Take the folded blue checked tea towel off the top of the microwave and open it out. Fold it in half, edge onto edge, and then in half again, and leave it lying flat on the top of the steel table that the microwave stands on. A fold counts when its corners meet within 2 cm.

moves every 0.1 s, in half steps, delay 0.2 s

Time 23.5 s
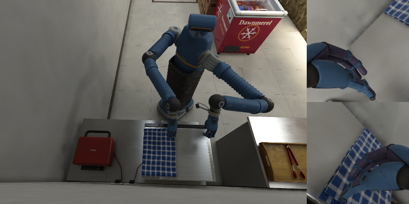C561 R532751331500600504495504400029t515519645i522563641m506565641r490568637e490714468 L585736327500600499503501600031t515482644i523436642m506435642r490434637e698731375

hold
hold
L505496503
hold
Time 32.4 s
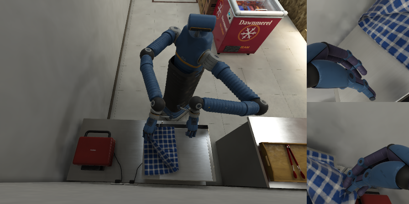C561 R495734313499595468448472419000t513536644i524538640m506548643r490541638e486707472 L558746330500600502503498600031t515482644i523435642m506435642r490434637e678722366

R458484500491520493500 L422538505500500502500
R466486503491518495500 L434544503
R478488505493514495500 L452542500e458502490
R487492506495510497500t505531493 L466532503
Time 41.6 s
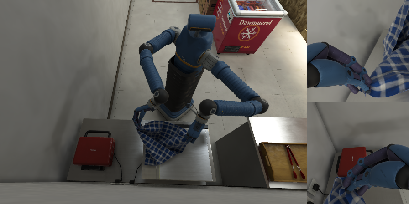C561 R477714326483566427409517537000t514537644i525538641m507548644r490541638e484699476 L552718310496599489552511585000t513467644i523458642m506453643r490458638e676717366

R511462533481534462500e522480495 L504448471492520501500
R514458532480532460500e522472499 L500446472492520501500
R516458532482528460500e519466506 L498446472490520499500
R518458532482528460500e517468506 L494446473490518499500
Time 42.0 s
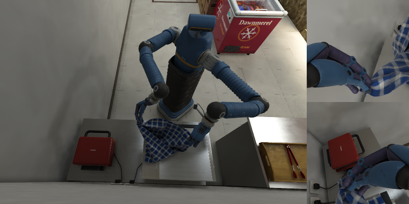C561 R478708331480560423426542552000t514537644i525538641m507548644r490541638e484695478 L554709303494599485563515576000t513467644i523458642m506453643r490458638e675715366

R518456532482528458500e511472507 L494446473490518499500
R518458532482526458500e505476509 L494448473490520499500
R518456532482526458500e506474511 L494446473490520499500
R524452531484526458500e509476509 L496444472490518497500
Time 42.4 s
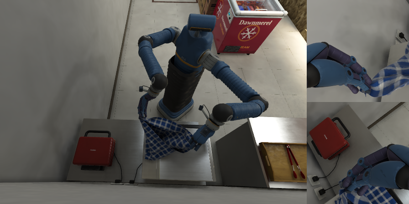C561 R482698338480555419459571558000t513537644i525538641m507548644r490541638e484687482 L553697295492597479575520564000t513466644i523458642m506453643r490458638e671712365

R533444532486526457500e515472506 L498440472490520497500
R544436528490524455500e527466504 L498432474488520498500i495516491
R552428527492522453500e534462501 L500428474487520496500
R560422526492522453500e536468497 L499424476487520494500
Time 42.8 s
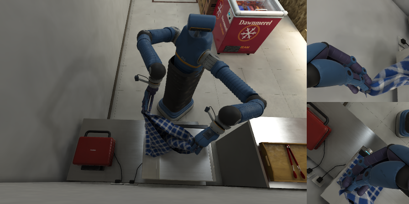C561 R487689343480552417490584554000t513537644i525538641m507548644r490541638e482680488 L552687288491596474583522552000t512466644i522459642m506452643r490458638e665707364

R562420526494520452500e540468499 L499424476485520494500
R562418526493520450500e538472497 L499424476485520494500
R562418526493520450500e536472499 L499424476485522494500
R562420526493520450500e530478498 L499422476485522494500
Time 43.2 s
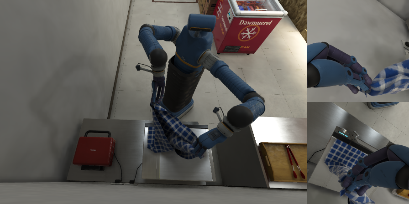C561 R501672348485553417533582546000t513537644i525539641m507548645r490541638e487670491 L551670280490593466591523535000t512466644i523459642m507452643r490458638e657700364

R566418525493520450500e528478500 L501422476485520494500
R572418525493520450500e526474500 L503422477483518494500
R578418522496520452500e530478500 L507422481481516493500
R587420518496518454500e540474497 L514424486477512493500
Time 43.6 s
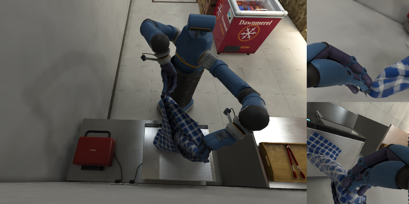C561 R515655352491554416568565535000t513537644i525539641m507548645r490541638e491663495 L551655274487590458596521517000t512466644i523459642m507452643r490458638e645690366

R597424513498518456500e545480492 L519428489475510495500
R602426510498518458500e546486484 L523428491475508495500
R604430506498516458500e551484487 L523428493475506495500
R600430507498516458500e554478493 L523434493475504495500
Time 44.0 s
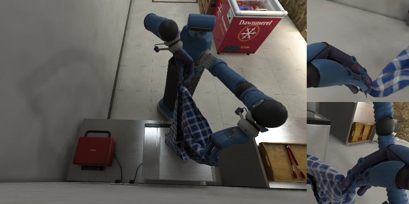C561 R535639355497555417590539522000t513536644i525539641m507549645r490541638e496656498 L554639269487583445598519505000t512466644i523459642m507452643r490458638e636680370

R598430509498518458500e551482491 L522432495473504496500
R600430511498518458500e547484490 L522430497473506496500
R598432511499516460500 L522432497475506495500
R588436508499514464500 L522440497477504495500
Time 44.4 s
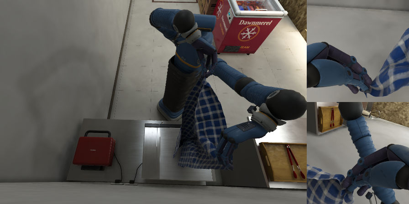C561 R555626355502555417599513511000t513536644i525539641m507549645r490541638e506650499 L559626266487573433599516499000t512465644i523459642m507452643r490458638e632673374

R580446507500512468500 L518448498479504497500
R563458506498510474500 L516458496484504498500
R547468506497508480500 L508468499488502498500
R523482507 L505482503
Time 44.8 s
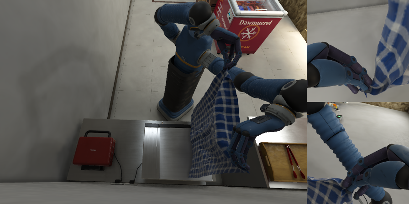C561 R574613356508555417599486500000t513536644i525539641m507549645r490541638e514646499 L563613263486562423599513492000t512465644i523459642m507451644r490458638e629667378

L501490508
hold
R499496506500500498500
R501496506
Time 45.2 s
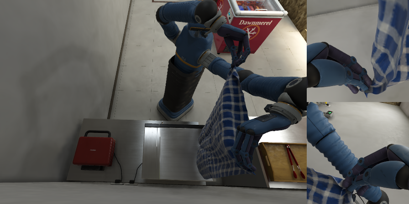C561 R581609356509553416597477496000t513536644i525539641m507549645r490541638e517644500 L564609262486558420599511490000t512465644i523460641m507451644r490458638e626664380

hold
hold
hold
hold
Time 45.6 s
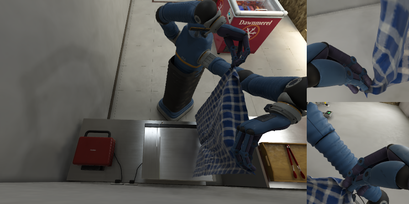C561 R580609356510553416597476496000t513536644i525538641m507549645r490541638e516644500 L564609262486558420599511490000t512465644i523460641m507451644r490458638e627664380

R499498508 L499496510
hold
hold
hold
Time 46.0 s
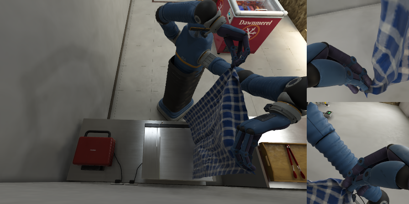C561 R580609356510553416597476496000t513536644i525538641m507549645r490541638e516644500 L564609262486558420599511491000t512465644i523460641m507451644r490458638e627664380

hold
hold
hold
hold
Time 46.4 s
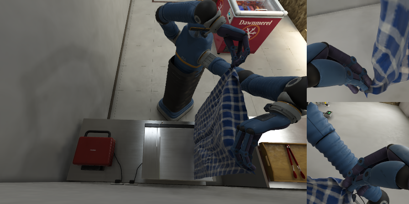C561 R581609356510553416597476496000t513536644i525539641m507549645r490541638e516644500 L564609263486558420599511490000t512465644i523460641m507451644r490458638e627664380

hold
hold
hold
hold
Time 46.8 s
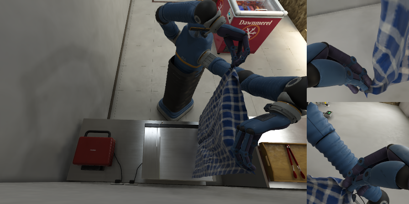C561 R580609356510553416597476496000t513536644i525539641m507549645r490541638e516644500 L564609263486558420599511490000t512465644i523460641m507451644r490458638e627664380

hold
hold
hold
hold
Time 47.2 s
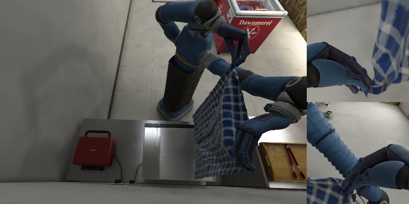C561 R580609356510553416597476496000t513536644i525539641m507549645r490541638e516644500 L564609263486558420599511490000t512465644i523460641m507451644r490458638e627664380

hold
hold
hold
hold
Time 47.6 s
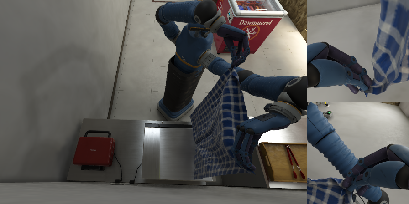C561 R581609356510553416597476496000t513536644i525539641m507549645r490541638e516644500 L564609262486558420599511490000t512465644i523460641m507451644r490458638e627664380

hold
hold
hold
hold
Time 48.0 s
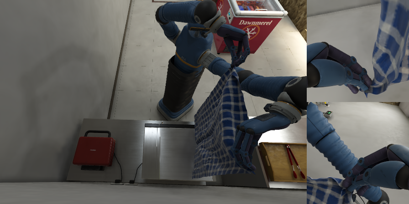C561 R580609356510553416597476496000t513536644i525539641m507549645r490541638e516644500 L564609263486558420599511490000t512465644i523460641m507451644r490458638e627664380

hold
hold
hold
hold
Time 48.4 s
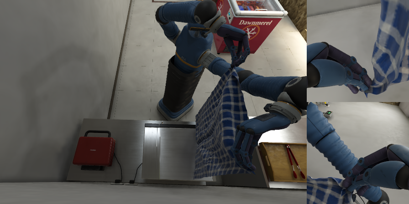C561 R580609356510553416597476496000t513536644i525539641m507549645r490541638e516644500 L564609262486558420599511490000t512465644i523460641m507451644r490458638e627664380

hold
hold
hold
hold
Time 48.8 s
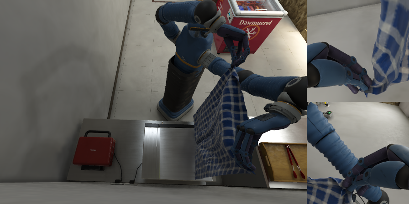C561 R580609356510553416597476496000t513536644i525539641m507549645r490541638e516644500 L564609263486558420599511490000t512465644i523460641m507451644r490458638e627664380

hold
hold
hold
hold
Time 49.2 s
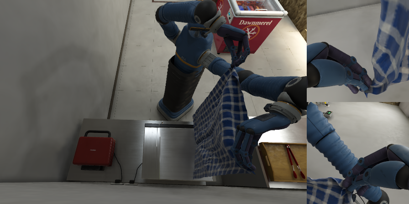C561 R581609356510553416597476496000t513536644i525539641m507549645r490541638e516644500 L564609262486558420599511490000t512465644i523460641m507451644r490458638e627664380

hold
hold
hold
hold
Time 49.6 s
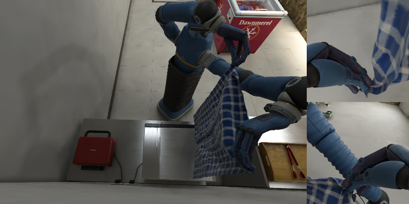C561 R580609356510553416597476496000t513536644i525539641m507549645r490541638e516644500 L564609263486558420599511490000t512465644i523460641m507451644r490458638e627664380

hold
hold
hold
R475506509504500501500 L473508512502502500500
